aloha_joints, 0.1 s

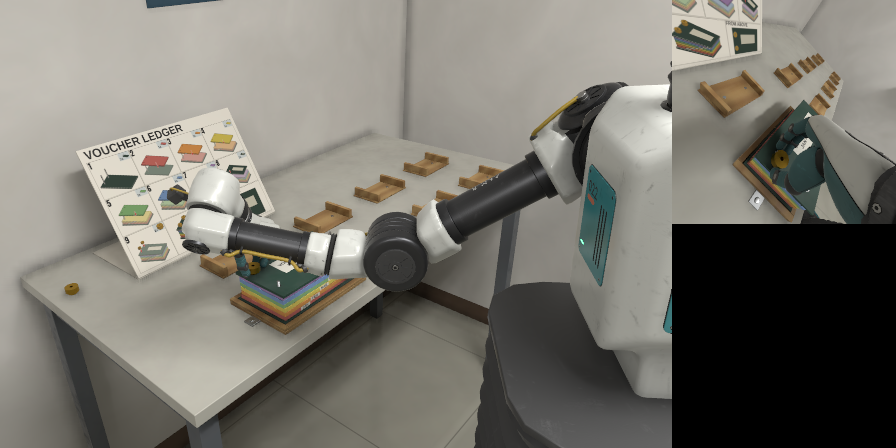R joints 52 1 52 -36 -110 100, 568 -346 94, 0 0 -100, -35 -94 -1, 28, tips 16 25 124, 24 68 125, 6 68 125, -10 42 56, -22 42 51. Torso joints 333. Base. Camera 295 556 651, 11 -89 -45, -99 -11 -2
[0.901, 0.021, 0.905, -0.632, -1.923, 1.739, 0.29, 0.016, 0.025, 0.124, 0.024, 0.068, 0.125, 0.006, 0.068, 0.125, -0.010, 0.042, 0.056, -0.022, 0.042, 0.051, 0.333, 0.000, 0.000, 0.000]

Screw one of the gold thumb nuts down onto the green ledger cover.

[0.733, 0.026, 1.210, -0.634, -1.762, 1.288, 0.29, 0.015, 0.025, 0.124, 0.024, 0.068, 0.125, 0.006, 0.068, 0.125, -0.010, 0.040, 0.058, -0.021, 0.041, 0.051, 0.333, 0.000, 0.000, 0.000]
